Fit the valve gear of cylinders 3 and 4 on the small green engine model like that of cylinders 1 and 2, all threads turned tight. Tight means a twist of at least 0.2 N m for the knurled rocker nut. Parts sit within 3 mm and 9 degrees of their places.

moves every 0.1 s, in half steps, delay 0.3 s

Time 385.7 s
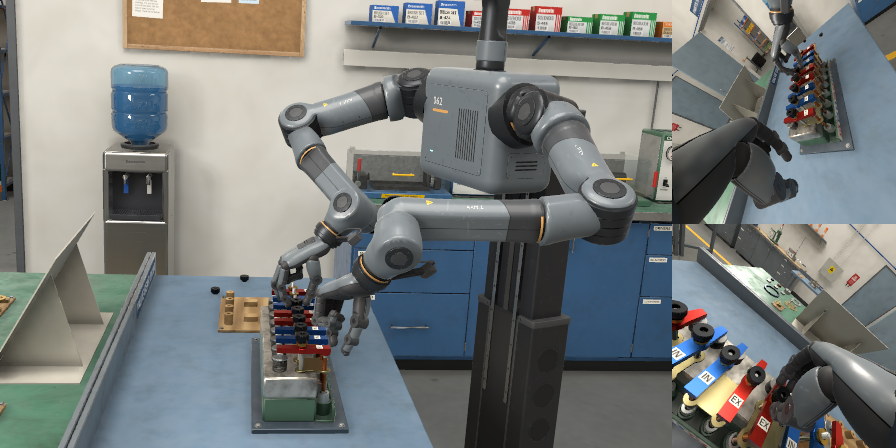C513 R485628648499600501403499476024t517527623i525567624m506567625r487542560e479546733 L506619566487599489566500425013t516474623i525433625m506457574r487460567e611557570

R499500502498404499500r500499503
R497500501501404498500t500499500
R496500500501404498500
R496498498499404497500
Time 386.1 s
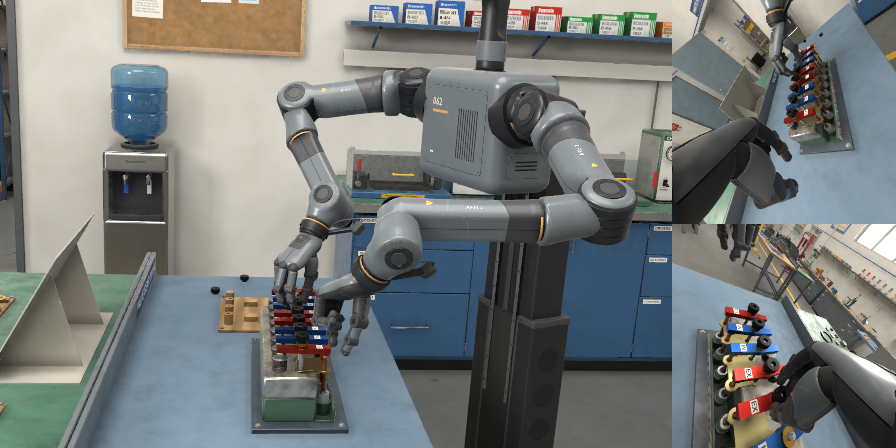C513 R485628649499600501443500418025t517526623i525568625m506568625r487541565e477534744 L506619566487599489566500425013t516474623i525433625m506457574r487460567e611557570

R496498498499406497500
R497498496501412498500e501462418
R502498496501444498500
R504500497503480499500m500505501
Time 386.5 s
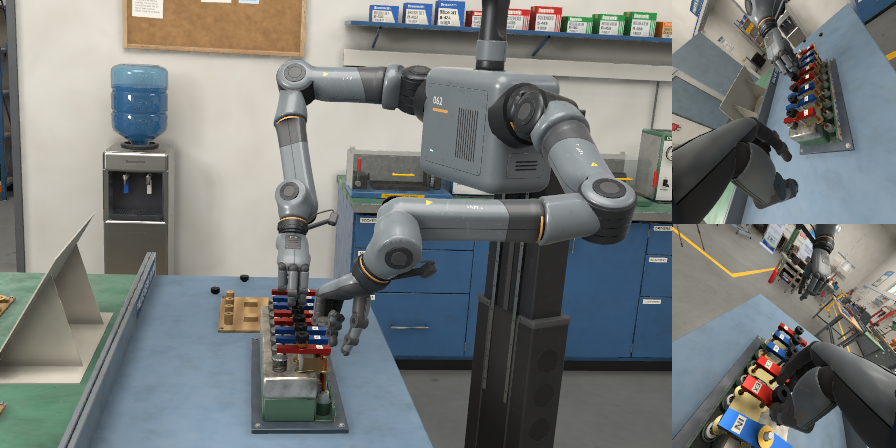C513 R485629649499600500513501401025t517526623i525568625m506567624r487540566e476521739 L506619566487599489566500425013t516474623i525433625m506457574r487460567e611557570

R504502497
Rm500506501
Rt500502500i500497500m500503501
Rt500505500i500495500
